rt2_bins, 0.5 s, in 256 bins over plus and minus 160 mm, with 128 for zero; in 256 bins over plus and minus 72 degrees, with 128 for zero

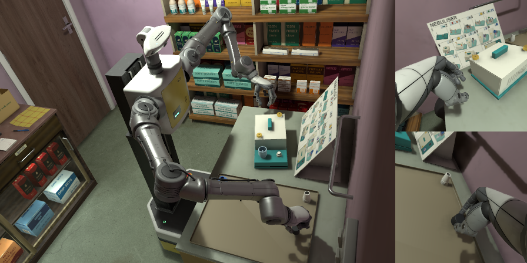R 735 -369 52, 0 0 -100, 69 72 0, 13, tips 15 30 134, 16 70 135, 7 48 75, -11 44 67. L 462 288 110, 9 -36 -93, -99 3 -11, 31, tips 15 -27 134, 26 -74 135, 7 -74 135, -11 -44 71. Base. Camera 832 -1061 1168, -39 65 -65, 91 37 -18

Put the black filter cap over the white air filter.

0 100 204 155 129 128 127 255 128 128 128 128 128 128 128 128 124 128 130 124 128 128 128 128 128 128 179 128 128 128 128 128 128 128 128 128 128 128 128 128 128 128
